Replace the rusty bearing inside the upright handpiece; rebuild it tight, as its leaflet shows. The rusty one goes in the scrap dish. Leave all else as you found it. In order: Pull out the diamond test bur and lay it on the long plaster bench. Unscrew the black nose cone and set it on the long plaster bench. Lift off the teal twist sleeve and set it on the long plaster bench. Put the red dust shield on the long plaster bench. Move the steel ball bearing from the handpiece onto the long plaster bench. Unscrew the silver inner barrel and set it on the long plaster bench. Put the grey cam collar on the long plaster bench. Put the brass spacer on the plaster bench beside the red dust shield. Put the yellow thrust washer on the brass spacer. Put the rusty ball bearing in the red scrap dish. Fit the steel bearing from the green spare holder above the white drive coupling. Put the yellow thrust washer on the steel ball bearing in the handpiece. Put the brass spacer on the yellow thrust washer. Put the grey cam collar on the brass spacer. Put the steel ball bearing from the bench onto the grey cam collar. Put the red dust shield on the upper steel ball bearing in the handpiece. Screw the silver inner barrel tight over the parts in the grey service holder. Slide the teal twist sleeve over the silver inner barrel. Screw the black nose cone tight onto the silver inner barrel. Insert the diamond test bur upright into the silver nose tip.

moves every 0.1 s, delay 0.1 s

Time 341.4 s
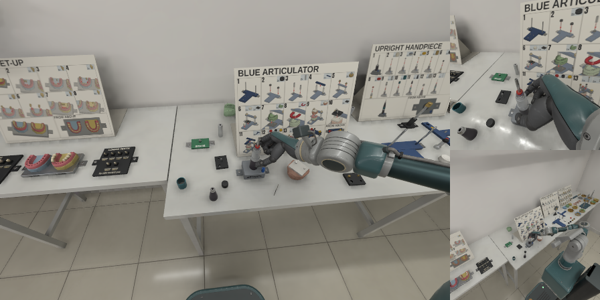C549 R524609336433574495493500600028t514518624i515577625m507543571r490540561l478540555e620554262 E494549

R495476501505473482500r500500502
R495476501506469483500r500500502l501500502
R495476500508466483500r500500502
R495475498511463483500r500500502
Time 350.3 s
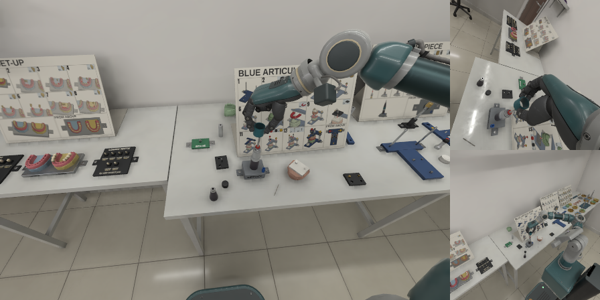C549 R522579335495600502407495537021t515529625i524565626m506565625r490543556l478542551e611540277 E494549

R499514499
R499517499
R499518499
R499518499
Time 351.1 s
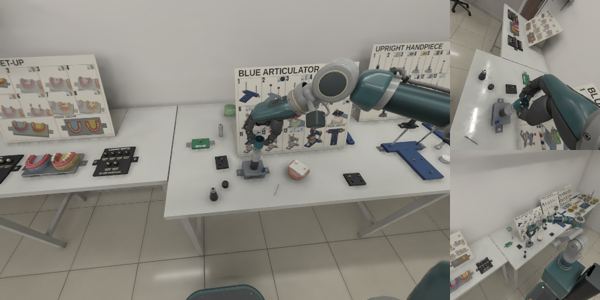C549 R523591336496600502407495537021t515529625i524565626m506565625r490543556l478542551e612544277 E494549

hold
R499501499
hold
hold
R499500499501500500500
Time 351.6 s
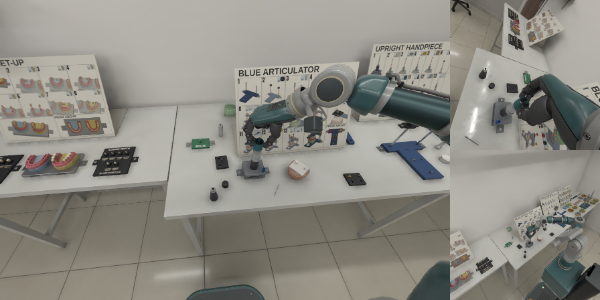C549 R523594336496600502407495537021t515529625i524565626m506565625r490543556l478542551e612545277 E494549

R499501499502500500500
R499503498
R499505498
R499508499
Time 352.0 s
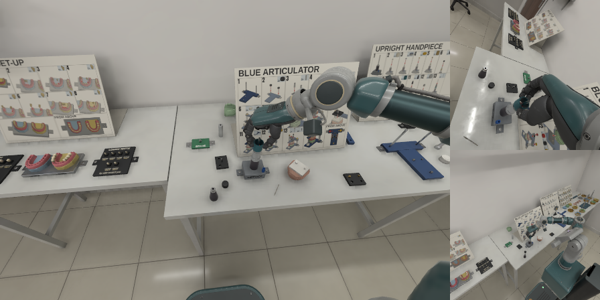C549 R523595335495600503407495537021t515529625i524565626m506565625r490543556l478542551e612545276 E494549

R499509500e501499499
R499508499
R499505499
R499503499
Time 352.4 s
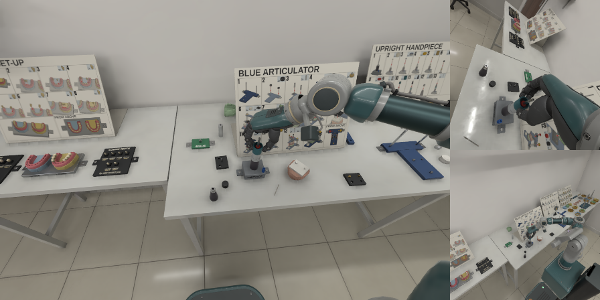C549 R523598336496600503407495537021t515529625i524565626m506565625r490543556l478542551e612546277 E494549

hold
hold
hold
R499503498
R499507498t503515496
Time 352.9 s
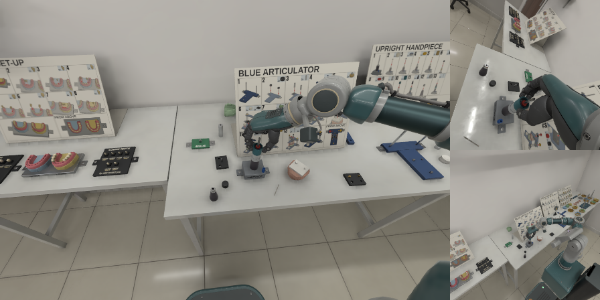C549 R523599336496600504407495537021t515529625i524565626m506565625r490543556l478542551e612546277 E494549

R499509499
R499510499
R499508498
R499505498t503511497i499493498m500495498
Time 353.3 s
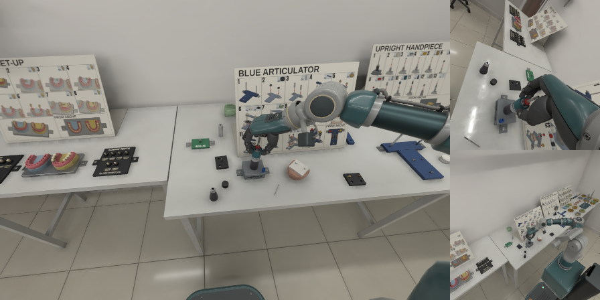C549 R523602336496600503407495537021t515529625i524565625m506565625r490543556l478542551e612547277 E494549

R499503498t501504499i500498499m500498499
R499502498t500499500i500501500m500501500
Rt500499500i500501500
Rt500498500i500502500m500502500
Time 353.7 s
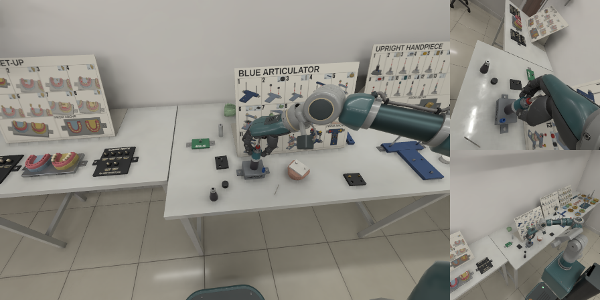C549 R523604336496600503407495537023t515527625i525566625m506566625r490543556l478542551e612547277 E494549

Rt500498500i500503500m500502500
Rt500495500i500505500m500505500r500499501l500499501
Rr500499502
R499496499t500497500i499502500m500502500r500498506l500499504
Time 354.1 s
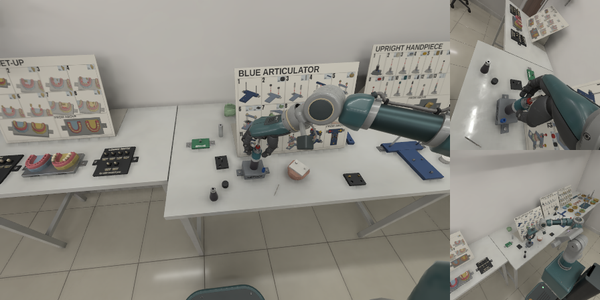C549 R523604335496600503407495537031t515524625i525570625m506570625r490543556l478541551e612547277 E494549

R499491499r500499504l501499504
R499483499r500497504l501499506
R499476499r500499505
R500469499l500500503
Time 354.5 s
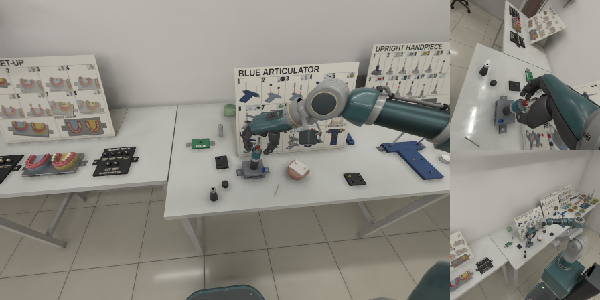C549 R523597335495600504407494537033t514522625i524571625m506571625r490539562l479539557e612546277 E494549

R499463499l500500502
R499462499r500500502e499487498
R499467499r500500501
R497474497500499500500t501504500i500498500m500499500
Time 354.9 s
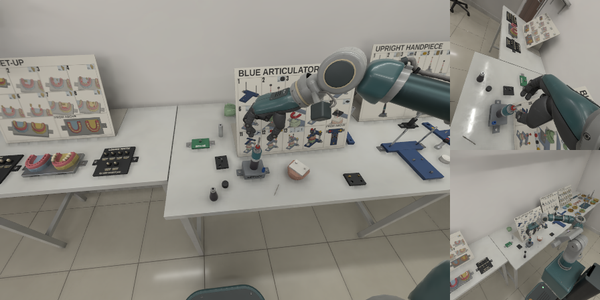C549 R523582336495600504407494537034t514522625i524571625m506571625r490540566l478539559e612541276 E494549

R493483495500498500500t501509498i500496499m500496499r500501499l501500499
R485494489500495500500t501504500i500498500m500499500r500501500l501500500
R475506482500491500500t500499500
R468515477500489500500r500500501
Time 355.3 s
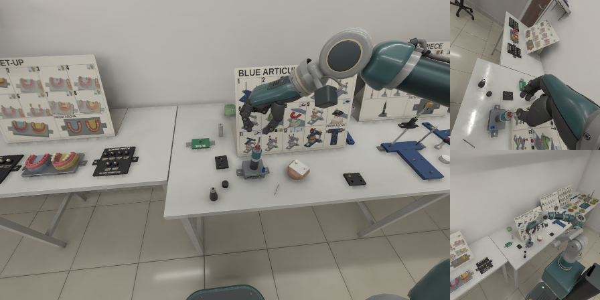C549 R519578332495600503405494532025t515528624i524568625m506569625r490541565l479539559e611540277 E494549

R465521476499488500500
R465525475499488500500e486499519
R466528475500488500500
R466530475500489500500
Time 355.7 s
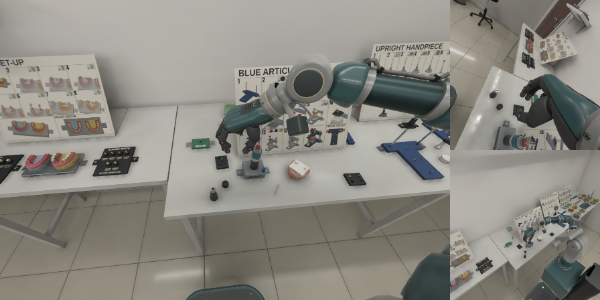C549 R505588322495600501401495515029t515525624i524569625m506569625r490540566l479539559e606539285 E494549

R467535476499489500500
R472535480500490500500
R481531486500493501500e487509515
R490524492500497501500
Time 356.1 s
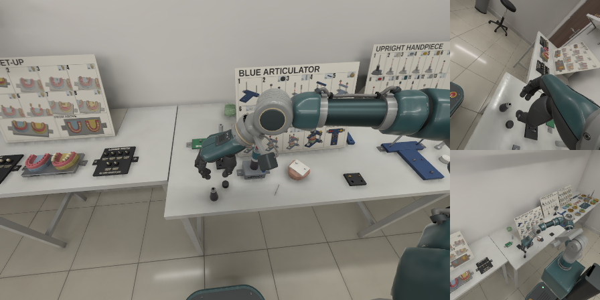C549 R492602313495600500400495499029t515525624i524569625m506569625r490540566l479539559e597542295 E494549

R496519497
R499514499
R500510499
R499506499
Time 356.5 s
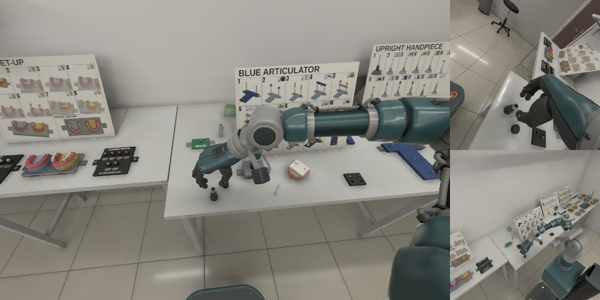C549 R491610312495600500400495498029t515525624i524569625m506569625r490540566l479539559e595545298 E494549

hold
R499500499
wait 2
R499503499
R499506498
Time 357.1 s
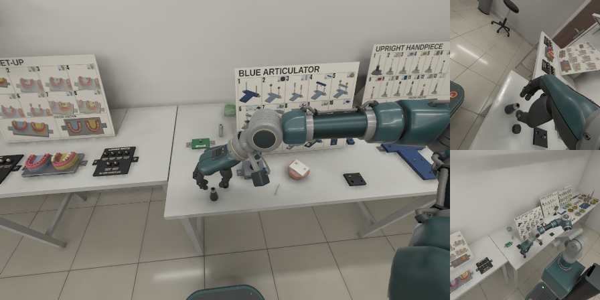C549 R491612312495600500400495498029t515525624i524569625m506569625r490540566l479539559e595546298 E494549

R499507498
R499507498
R499507498
R499508499
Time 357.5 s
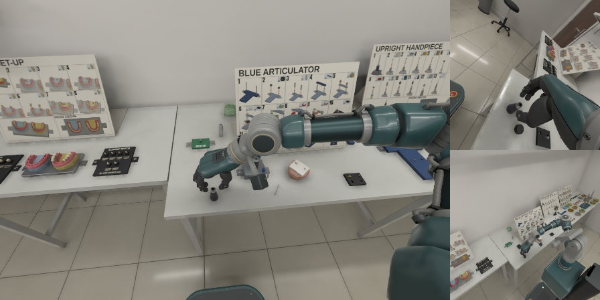C549 R491615312495600500400495498029t515525624i524569625m506569625r490540566l479539559e595547299 E494549

R499511499
R500514499
R500515499e497506502
R499515499e496503503
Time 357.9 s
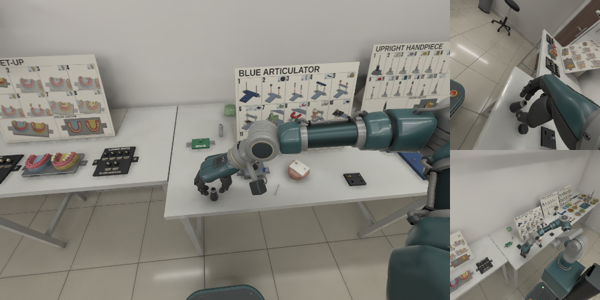C549 R491621312495600500400495498029t515525624i524569625m506569625r490540566l479539559e594550299 E494549

R499513499e498504502
R499511499
R499508499
R499505499t500503500i500497500m500497500
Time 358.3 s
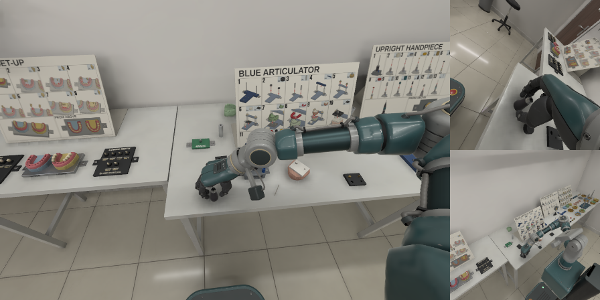C549 R491625312495600500400495498029t515525624i524569625m506569625r490540566l479539559e593551300 E494549

R500503499t500505500i500495500m500495500
R500502499t500505500i500495500m500495500
R499501499t500505500i500495500m500495500
Rt500504500i500494500m500495500
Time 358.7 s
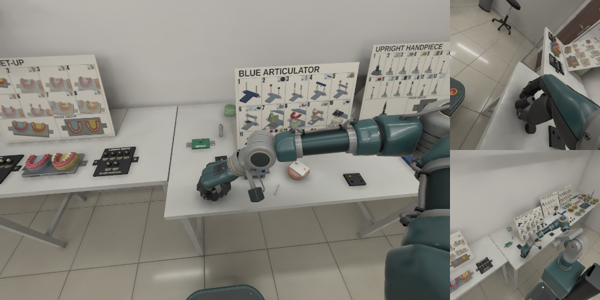C549 R491627312495600500400495498020t515529625i524564626m506564626r490540566l479539559e593552300 E494549

Rt500503499i500498499m500499499
Rt501510497i499496498m500497498r500500498l500500499
Rt502516495i499494498m499494497r500500497l500500497
Rt502517494i499492497m499493497
Ri499491497m499492497r500500497
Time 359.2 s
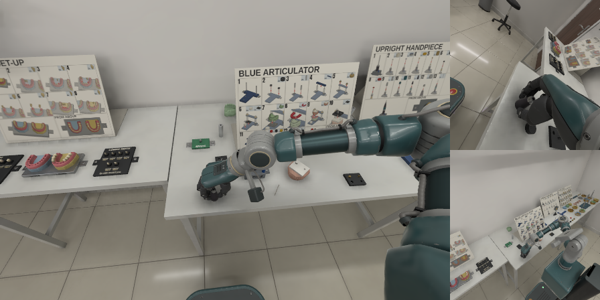C549 R491627312495600500400495498017t515531624i524563625m506563625r490540564l479540557e593552300 E494549

R499498499t501515495r500500497l501501498
R499496499l501501498
R499493499r500500497l501501498
R499491499l500500498
